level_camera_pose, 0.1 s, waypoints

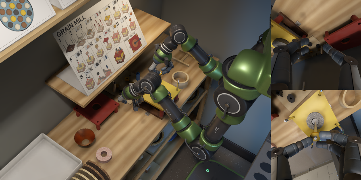R 141 1190 1139, 1 100 1, 92 -1 40, 8, tips 0 -15 129, 12 15 131, -12 6 129. L -6 1236 998, -5 93 36, -99 0 -14, 31, tips 0 25 145, 12 -23 146, -12 -23 146. Base. Camera 1427, 1 76 65, 100 -1 0
R535798535501600501592499540008t500500500i500500500m500500500 L499809500495593536401500486031t500500500i500500500m500500500 B500500500

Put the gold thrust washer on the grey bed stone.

R535800535500600501592499539006t500502499i500497498m500501501 L498809500495593536401500486031i500501500m500501500
